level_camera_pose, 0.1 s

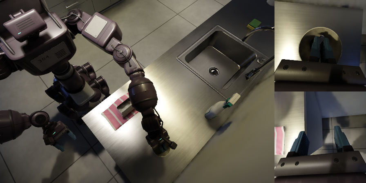R -337 771 76, 56 65 -51, -68 0 -73, 60. L 126 786 52, 36 77 -54, -82 -2 -57, 7. Camera 925, 0 91 41, 100 0 0
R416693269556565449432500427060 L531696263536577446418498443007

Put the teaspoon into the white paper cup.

L532698263535577447418498443020
